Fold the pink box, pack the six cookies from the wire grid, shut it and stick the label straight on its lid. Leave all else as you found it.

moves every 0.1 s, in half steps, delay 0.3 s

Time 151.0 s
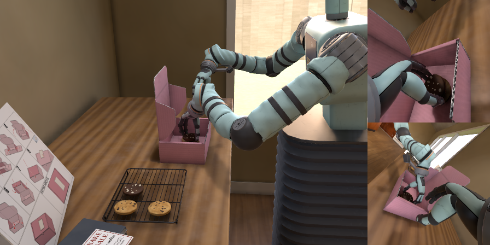C522 R513614594481593468453463420040t513513605i518565606m503566605e596601652 L502641562500600500563500422052t513497605i518432605m503432605e540603474

hold
Lt501489500i499507500m500503500
Lt500496500i500502500m500501500
Lt500501500i500499500m500499500
Lt500501500i500499500m500499500
Lt500502500i500498500m500498500
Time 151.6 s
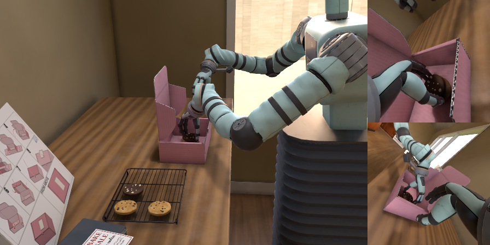C522 R513614594481593468453463420040t513513605i518565606m503566605e596601652 L502641562500600500563500422053t513497605i518432605m503432605e540603474

Lt500502500i500498500m500497500
Lt500506500i500493500m500493500
Lt500508500i500487500m500487500
Lt500506500
Lt500501500
Lt500498500
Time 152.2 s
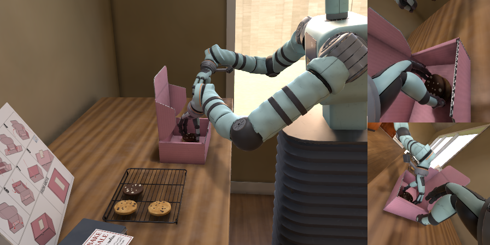C522 R513614594481593468453463420040t513513605i518565606m503566605e596601652 L502641562500600500563500422059t513500605i518429606m503428605e540603474

hold
L502490498
L503462495
L511432492
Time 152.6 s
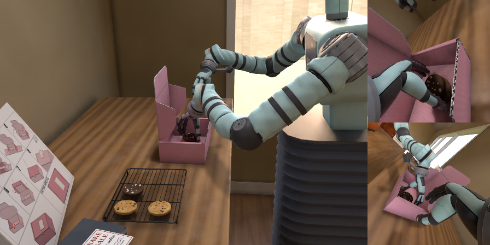C522 R513614594481593468453463420040t513513605i518565606m503566605e596601652 L502641562500600500563500422076t513505605i518417606m503416605e540603474

L534420481
L551424463
L538448426
L516476395
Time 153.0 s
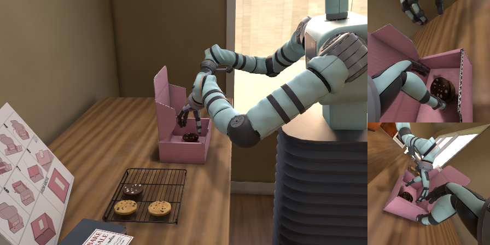C522 R513614594481593468453463420040t513513605i518565606m503566605e596601652 L503634561500600500563500423076t513505604i518417606m503416605e538601473

L498492381e530496397
L491498378
L489500378
L489500378
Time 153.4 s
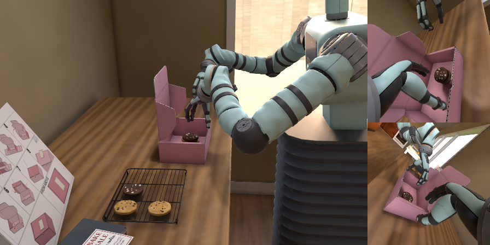C522 R514614594481593468453463420040t513513605i518565606m503566605e596601652 L510623547499600500563501423076t513505604i518417606m503416605e539598458

L487500379
L482502381e556470422
L459504393e541476446
L433506408498498500500e517480473
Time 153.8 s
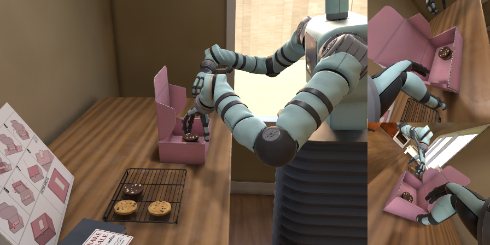C522 R513614594481593468453463420040t513513605i518565606m503566605e596601652 L507623517500600500563500422076t513505604i518417606m503416605e549595435

L413508425e494488497
L402508437498496500500e476496517
L397508442
L397508444
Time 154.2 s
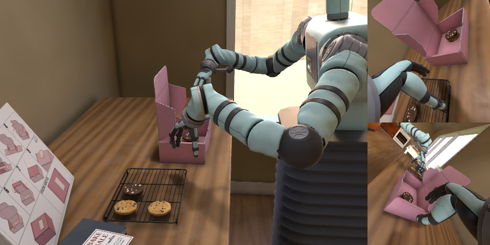C522 R514614594481593469453463420040t513513605i518565606m503566605e596601652 L495624495500600500564500423076t513505604i518417606m503416605e558589422

L399510443500498502500
L404516445498496502500
L430538461
L461554479498498502500
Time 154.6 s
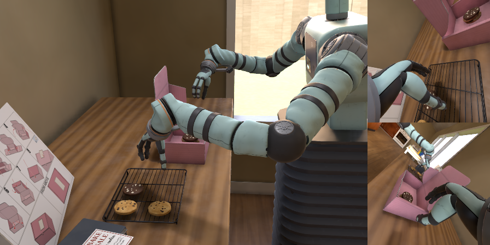C522 R513614594481593469453463420040t513513605i518565606m503566605e596601652 L475626484501600500564499424076t513505604i518417606m503416605e551588427

L485538492
L498512500
hold
hold
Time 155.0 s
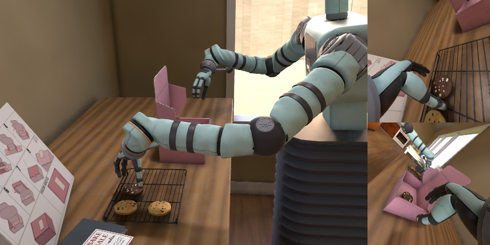C522 R513614594481593469453463420040t513513605i518565606m503566605e596601652 L459635474501600500566500425076t513505604i518417606m503416605e543589437

hold
hold
hold
L503496504
hold
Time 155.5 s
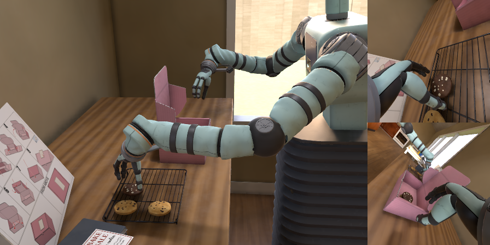C522 R513614594481593469453463420040t513513605i518565606m503566605e596601652 L459637474500600500566500425076t513505604i518417606m503416605e543590438

hold
hold
L507496507
L510496513
L509496509
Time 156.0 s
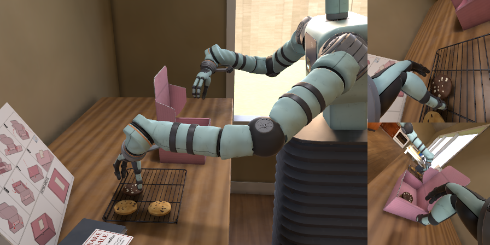C522 R513614594481593469453463420040t513513605i518565606m503566605e596601652 L459636475500600500566500425076t513505604i518417606m503416605e543590439

hold
hold
hold
hold
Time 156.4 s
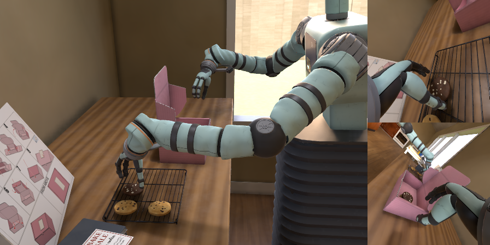C522 R513614594481593469453463420040t513513605i518565606m503566605e596601652 L460636477500600500566500425076t513505604i518417606m503416605e544590438

L506516499t500497500i500502500m500503500
L510532499t500494500i500504500m500505500
L508528501i500504500m500505500
L504514501t500495500i500504500m500505500
L502504500t500495500i500504500m500505500
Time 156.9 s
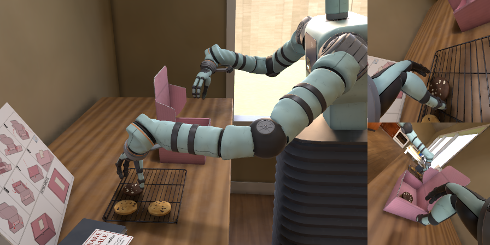C522 R513614594481593469453463420040t513513605i518565606m503566605e596601652 L460638477500600500566500425075t513504604i518417606m503417605e544591438

Lt500495500i500504500m500505500
Lt500495500i500504500m500505500
Lt500495500i500504500m500505500
Lt500495500i500504500m500505500
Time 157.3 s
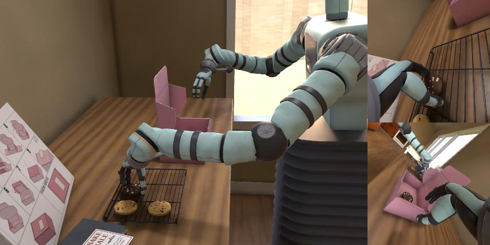C522 R513614594481593469453463420040t513513605i518565606m503566605e596601652 L461643477500600500566500425062t513498604i518423606m503423605e545593439

Lt499500500i500504500m500499500
Li500504500m500499500
Lt500496500i500501500m500501500
Lt501489500i500503500m500504500
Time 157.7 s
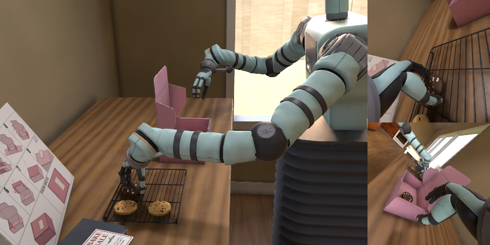C522 R513614594481593469453463420040t513513605i518565606m503566605e596601652 L461643477500600500566500425055t513494604i518427606m503427605e545593439

Lt501484499i500507499m500506499
hold
Lt501486499i499509500m500507500
Lm500506500
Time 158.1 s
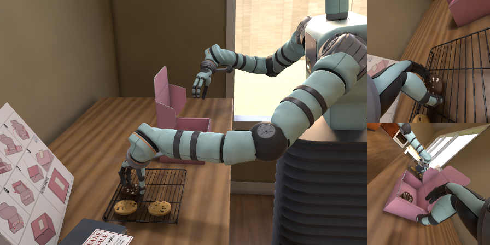C522 R513614594481593469453463420040t513513605i518565606m503566605e596601652 L461643477500600500566500425054t513494604i518428606m503427605e545593439

Lt501486499
hold
L502494500
L506464503
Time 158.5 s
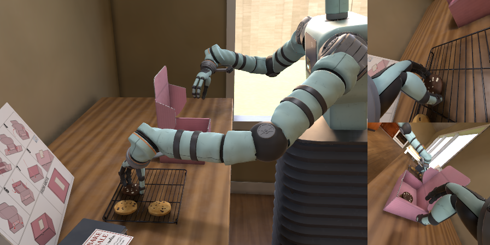C522 R513614594481593469453463420040t513513605i518565606m503566605e596601652 L461643477500600500566500425052t513493605i518429606m503427605e545593439

L517432508
L550432525
L587448545502502500500
L607462556502504500500
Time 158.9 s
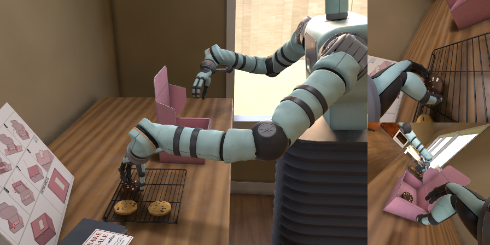C522 R513614594481593469453463420040t513513605i518565606m503566605e596601652 L462638477500600500566500425052t513493605i517429606m503427606e545592438

L613472561
L614478563502504498500
L612478565
L598480577e503512506
